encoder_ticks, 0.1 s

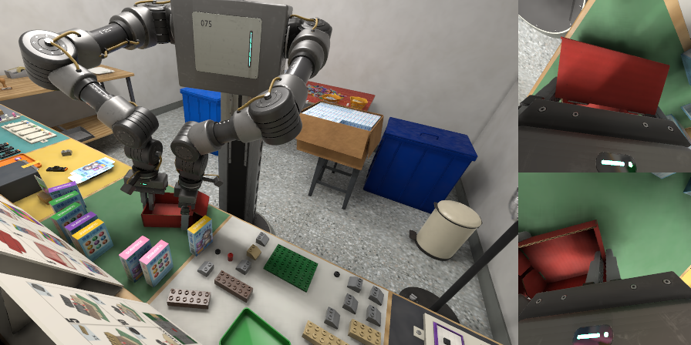R joints 82 14 -121 101 -65 -16 -17, 440 -160 41, 3 -11 -99, 25 -96 12, 7. L joints 73 -3 -115 87 -57 -18 103, 412 -41 14, 4 -14 -99, 97 26 0, 108. Torso joints 814. Base. Camera 935 256 592, -81 -11 -57, -20 98 8
2976,2206,666,3198,1309,1861,1853,7,2875,2010,742,3038,1397,1843,3223,108,814,0,0,2048

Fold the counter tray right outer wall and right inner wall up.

2974,2214,670,3200,1320,1862,1843,5,2873,2006,741,3031,1398,1845,3220,103,813,0,0,2048
